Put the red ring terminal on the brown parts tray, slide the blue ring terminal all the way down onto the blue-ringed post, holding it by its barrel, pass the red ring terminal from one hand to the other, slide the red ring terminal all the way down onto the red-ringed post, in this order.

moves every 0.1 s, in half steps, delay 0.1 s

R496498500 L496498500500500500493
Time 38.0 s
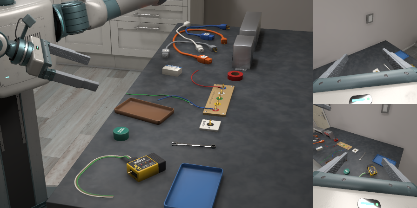C526 R457635575585544530526514404128e352671530 L540609678566543438435490425128e498633786

L498506504500498500500
L501520510502496502484
L506544517502492502500
R498498500 L511568527504488504480
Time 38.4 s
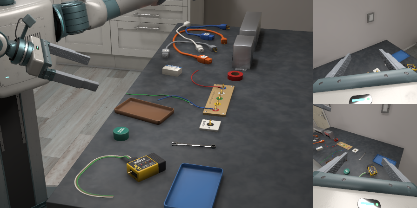C526 R457635575585544530526514404128e352670530 L541612679566544439436490423105e496633788

L516592537507482505500
L516606543507480507481
L519614544507478507500e452508539
L519616546509478507481e455506535
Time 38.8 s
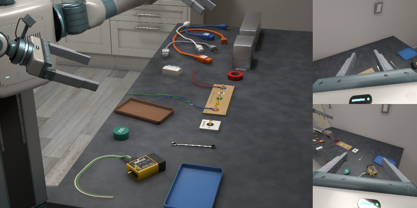C526 R457635575585544529526514404128e352670530 L545630686571548449446491417066e487635796

L519616546509478507500e461506530
L519618546509478507480e466502526
L519618546509478507500e474500519
L519618546509478507492e481498514
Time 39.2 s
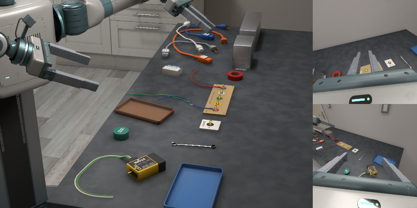C526 R457635575585544529526514404128e352670530 L548650693575553460457493410027e481635800

L519618548507478507500e485498510
L519618546507478507500e496498500
L519618548509478507500e504500498
L521618546509478509500e513500493
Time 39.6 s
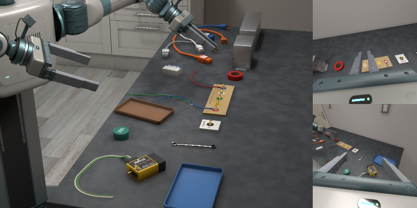C526 R457635575585544529526514404128e352671530 L552670701577558472469496405018e479635802

L521616546509478507500e519502490
L521614544507478507500
L518606538507482507500
L519594528505486506500
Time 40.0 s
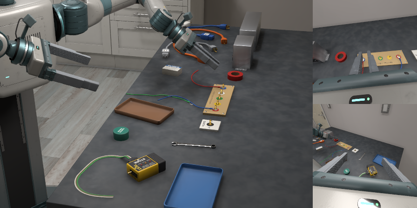C526 R457635575585544529526514404128e352670530 L556690708577562484481499402018e481635800

L518576516504492504500
L515558509
L510536501
hold
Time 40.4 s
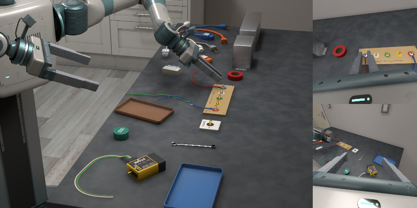C526 R457635575585544529526514404128e352670530 L559701710576564488485500401018e485635797

hold
hold
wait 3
L496494500
hold
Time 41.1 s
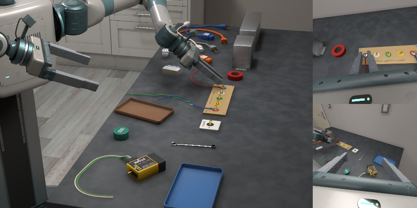C526 R457635575585544529526514404128e352670530 L560702710576564488485500401018e486635797

hold
hold
L498498500
L498506500500504500500
L498514500500510500500e489504511
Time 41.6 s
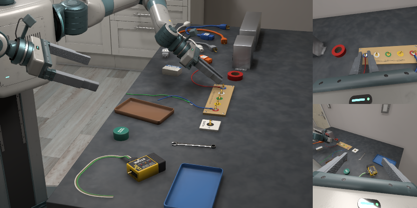C526 R457635575585544529526514404128e352670530 L560702710576564488485500401018e486635797

L498520502500516498500
L498520502500518498500
L496518502500514500500
L496514500
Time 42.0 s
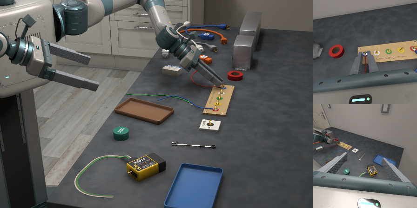C526 R457635575585544529526514404128e352670530 L560706710575563481476500403018e482635799

hold
L498502500
hold
R496498500
L498498502500500498482
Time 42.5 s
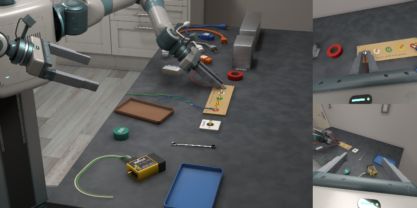C526 R457635575585544529526514404128e352670530 L560707710574564480474500403018e482635799

hold
hold
hold
hold
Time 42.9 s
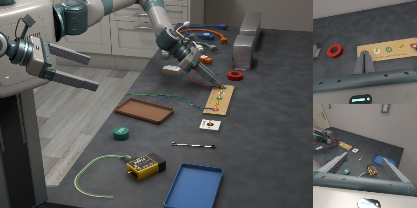C526 R457635575585544529526514404128e352670530 L560707711575563480474500403005e482635799

hold
L498484500
L498470498
L496450496
L491438493500502500500
L478444480500514500500e481496510
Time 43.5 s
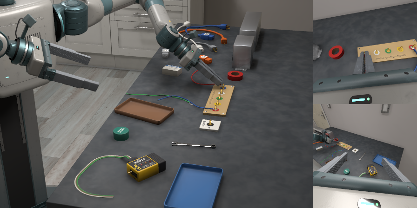C526 R457635575585544529526514404128e352670530 L560702710575563480474500403005e481634800

L464460467502526502500
L451476455502536502500
L442484448502542502500
L438488442502546504500e485482508
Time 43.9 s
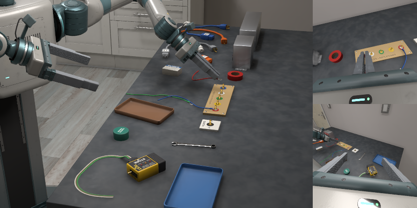C526 R457635575585544529526514404128e352671530 L554696705570565471461501408005e477632802

L438488440504548504500e490480505
L436490440504548504500e496480500
L436492440504546502500
L435494438502546502500
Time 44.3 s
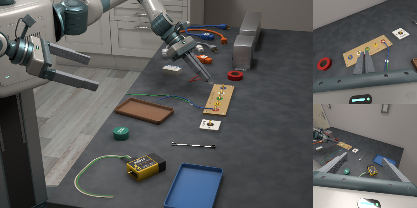C526 R457635575585544529526514404128e352671530 L544695695559567455437502422005e476629803

L435494438502546504500
L433494438502548504500e519476486
L431496439502546504500
L431496439502546504500
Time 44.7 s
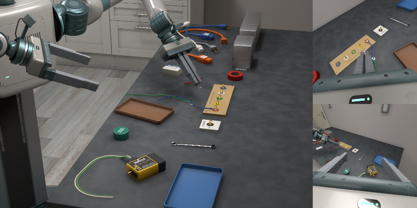C526 R457635575585544529526514404128e352670530 L533694684544569442419503442005e478624801

L427500439504546504500
L425502437504548504500e541492472
L423502438502546502500
L430502445502540502500
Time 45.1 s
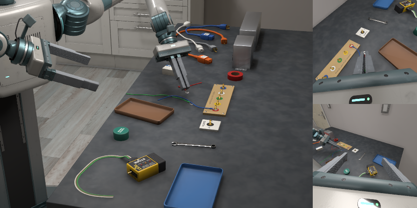C526 R457635575585544529526514404128e352671530 L521694674526571434406502466005e484622797

L437500454502534502500
L444502462502530502500e536500474
L455502470502524502500e533480470
L466500477500518502500e529460467
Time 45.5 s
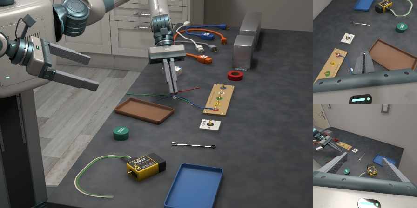C526 R457635575585544529526514404128e352670530 L511695666512572431401502485005e490622792

L474500483500512502500e526448463
L476500484500510502500e524446463
L478500486500510500500e522446464
L478500486500510500500e522450462
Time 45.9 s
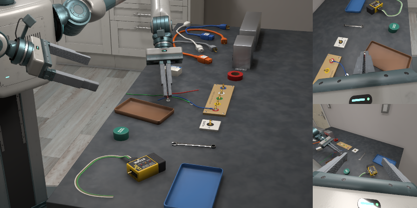C526 R457635575585544529526514404128e352670530 L508695663506572431400501492005e493615788

L478498486500510500500e520450464
L479498488502510500500e520452460
L479500488502510500500e520454460
L476502486500512502500e521456454
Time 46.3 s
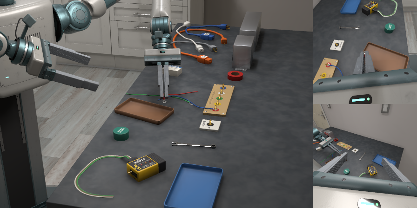C526 R457635575585544529526514404128e352670530 L504696661502573432400501498005e497604780

L470506479500516502500e530456443
L461512474500520502500e537456428
L463522476500518502500e540482436
L474532483e534514462
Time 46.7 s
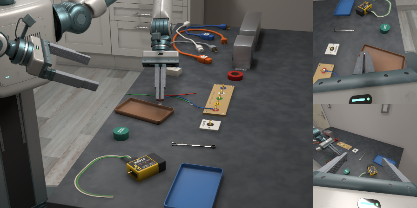C526 R457635575585544529526514404128e352670530 L500697657495573432400500507005e502598771

L485528491e524530483
L494518499
hold
hold
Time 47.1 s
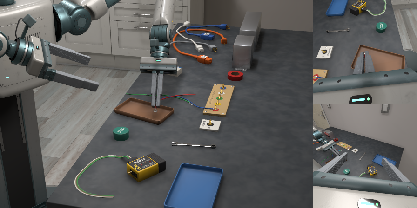C526 R457635575585544529526514404128e352670530 L497702656492573432401499511005e505601769

hold
hold
L494512501500498498500e505538512
L494526501498496498500e507570525
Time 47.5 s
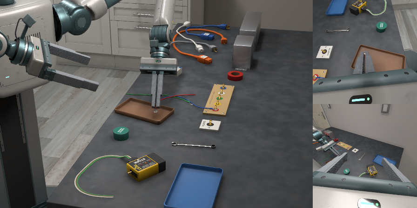C526 R457635575585544529526514404128e352670530 L497702656492573432401499511005e505602769

L494532499e509578525
L496528498498496498500e508560515
Le506534503
L496508500
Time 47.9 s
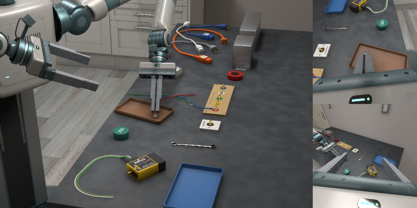C526 R457635575585544529526514404128e352670530 L497707655494572431400500509005e506613773

hold
hold
hold
hold
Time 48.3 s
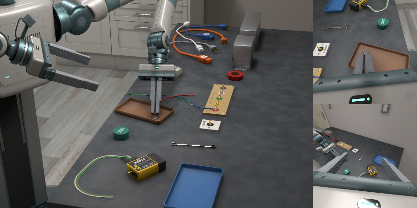C526 R457635575585544529526514404128e352670530 L497708655495572431400500508005e506613773

hold
hold
hold
L496498502
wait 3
L498498502500500500517
hold
hold
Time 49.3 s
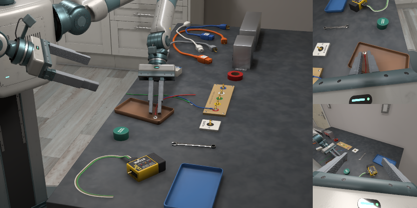C526 R457635575585544529526514404128e352670530 L497708656494572431400500508022e506613773

hold
hold
hold
hold
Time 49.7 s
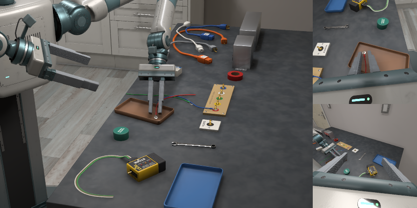C526 R457635575585544529526514404128e352670530 L497708656494572431400500508022e506613773

hold
L498480500
L502462500e495434474
L514442501500494500500e485406473
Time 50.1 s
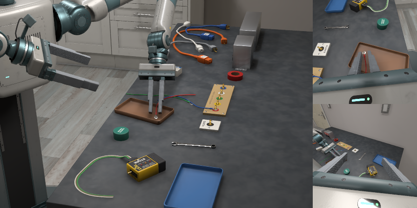C526 R457635575585544529526514404128e352670530 L497706656495572431400500508022e506609772

L528436501500486498500e476412484
L551448503498474498500e475470515
L567468507496464498500
L579482510496456498500
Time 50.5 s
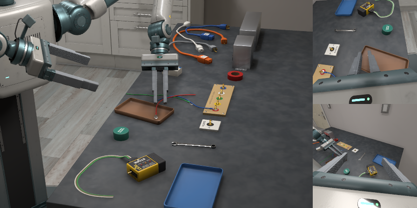C526 R457635575585544530526514404128e352670530 L505697656504572431400501496022e502600773

L583488510496452496500
L583490508496452496500
L579492506496452496500
L577492506496452496500
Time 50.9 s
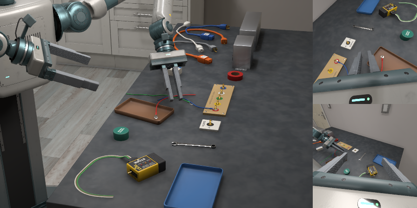C526 R457635575585544530526514404128e352670530 L519696658523570433405501469022e500612780

L571494507498452496500
L567494507498450496500
L563494508498450496500
L559496508495450494500
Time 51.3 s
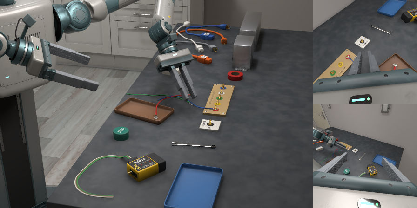C526 R457635575585544529526514404128e352670530 L531695659542569441417502444022e503623780

L553496511495452494500
L547498511495452494500
L544498514498452496497
L536498514498452496500
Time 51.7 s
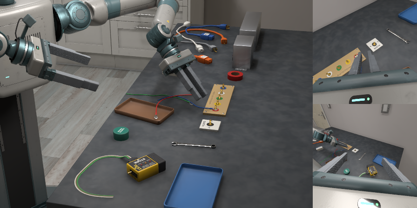C526 R457635575585544529526514404128e352670530 L540695660558566453436502423020e507637776

L530500517498452496500
L526502517496452496500
L522504516496452496500
L518512514498458496500
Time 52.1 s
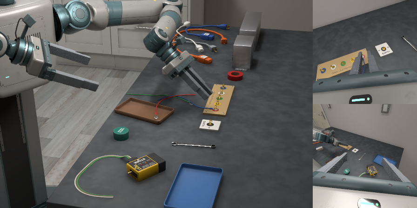C526 R457635575585544529526514404128e352670530 L545696663570565469459500409019e511653768

L515518512500466496500
L509528511500478498500
L505534508
L500526504
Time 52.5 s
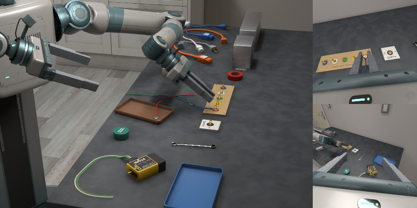C526 R457635575585544529526514404128e352670530 L547700665574564480474500403019e513663762

hold
hold
hold
hold
L498506500
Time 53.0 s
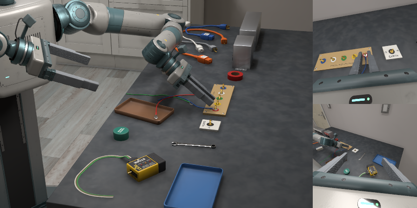C526 R457635575585544529526514404128e352670530 L548702665575564480474500403019e512664762

L498516500
L498522500500498500500
L498520500
L496516500
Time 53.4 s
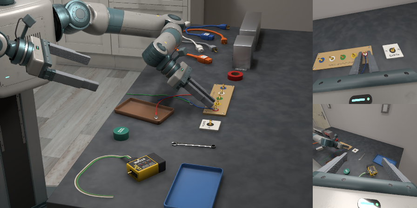C526 R457635575585544529526514404128e352670530 L548705665575564481475500403019e512666761

L498510500
L498506500
hold
hold
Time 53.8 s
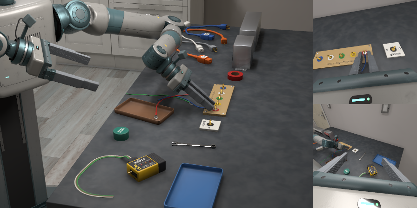C526 R457635575585544529526514404128e352670530 L548707665575564481475500403019e512667761

hold
L496498500500500500481
hold
hold
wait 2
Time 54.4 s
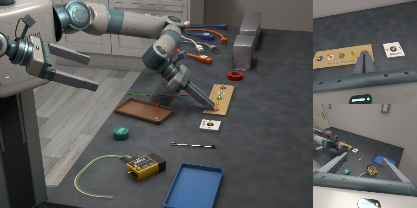C526 R457635575585544529526514404128e352670530 L547707665575564481475500403005e512667761

hold
L498486500
L498470502
L498448504
L501436514
